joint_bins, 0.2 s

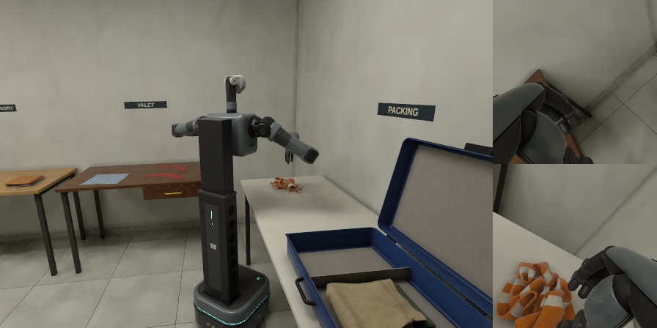R joints 19 56 -35 126 44 -64 26, 521 -146 229, -2 3 -100, 85 52 0, 40, tips 17 18 124, 26 75 125, 6 75 124, -15 75 121. L joints -9 79 -5 127 42 -77 76, 478 424 261, -9 -4 -99, -79 -61 10, 41, tips 17 -18 123, 26 -76 124, 6 -75 125, -15 -76 121. Torso joints 787. Base. Camera -1300 -1048 723, 79 56 -25, 57 -82 -2

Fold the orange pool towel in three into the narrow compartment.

129 128 128 127 128 128 128 105 128 128 128 128 128 128 128 128 128 128 128 128 129 128 127 127 128 128 128 110 128 128 128 128 128 128 128 128 128 128 128 128 128 128 128 104
